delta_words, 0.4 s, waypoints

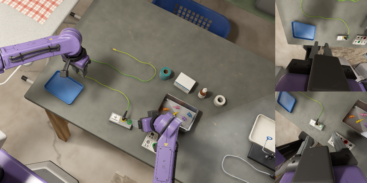R 139 1278 405, -30 89 35, 94 21 27, 72. L -115 1234 588, 12 99 -6, 86 -13 -50, 22. Camera 2257, 8 92 38, 100 -9 0

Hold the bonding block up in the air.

R left 6 down 48 away 13 tipaway 13 ccw 23 tipleft 4 L right 9 up 14 near 42 tipnear 2 ccw 2 tipright 4
